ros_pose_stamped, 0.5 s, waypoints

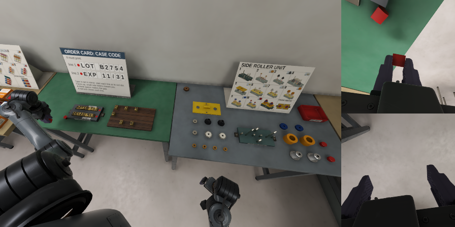R 350 -100 862, 0 0 -100, 0 -100 0, 94. L -12 849 931, -20 17 -96, -64 -77 -1, 21. Base. Head 42 59. Camera 211 46 1606, 39 35 -85, 67 -74 0
right_pose: {position: {x: 0.3503, y: -0.0998, z: 0.8619}, orientation: {x: 1.000, y: 0.000, z: 0.000, w: 0.000}}
right_gripper: {position: 0.0940}
left_pose: {position: {x: -0.0118, y: 0.8486, z: 0.9306}, orientation: {x: -0.932, y: 0.338, z: 0.124, w: 0.048}}
left_gripper: {position: 0.0206}
base: {forward: 0.0000, left: 0.0000, turn_left: 0.000}
head: {pan: 0.734, tilt: 1.021}

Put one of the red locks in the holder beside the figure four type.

right_pose: {position: {x: 0.3498, y: -0.1000, z: 0.8619}, orientation: {x: 1.000, y: 0.000, z: 0.000, w: 0.000}}
left_pose: {position: {x: 0.0018, y: 0.8435, z: 0.9335}, orientation: {x: -0.752, y: 0.532, z: 0.316, w: 0.229}}
left_gripper: {position: 0.0000}
base: {forward: -0.0001, left: 0.0001, turn_left: 0.000}
head: {pan: 0.731, tilt: 1.022}
